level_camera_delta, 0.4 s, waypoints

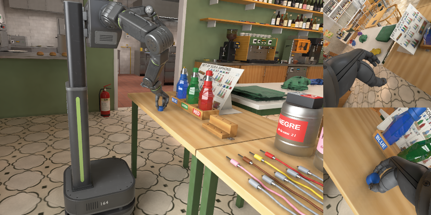R 13 351 1228, 0 100 0, 73 0 68, 30, tips 13 16 104, 20 59 105, 5 59 105, -8 34 56, -18 33 50. L -6 -81 1775, 0 100 -1, -100 0 5, 44, tips 13 -11 104, 20 -68 106, 6 -67 105, -9 -34 56, -18 -33 50. Base. Camera 1123, 1 28 96, 100 -5 0

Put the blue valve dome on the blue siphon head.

R500499500500500500483t501515497i499494499m500494498r500500497l500500498 L500500500t500500500i500500500m500500500r500500500l500500499 B500500500
